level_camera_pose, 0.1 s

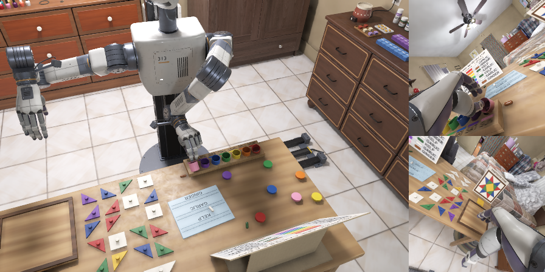R -531 747 798, 0 100 0, 27 0 -96, 96, tips 15 -12 123, 21 106 124, 4 106 125, -13 107 122, -28 104 102. L -36 955 835, 33 69 -64, -31 72 62, 16, tips 15 -32 125, 24 -62 125, 6 -63 125, -10 -40 66, -22 -39 59. Base. Camera 1025, 1 71 71, 100 -1 0
R367687450500600500527500404096t500500500i500500500m500500500r500500500l500500500 L491739459533569436469572562016t500500500i500500500m500500500r500500500l500500500 B500500500

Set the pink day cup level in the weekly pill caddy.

L492741456534570437466572561016
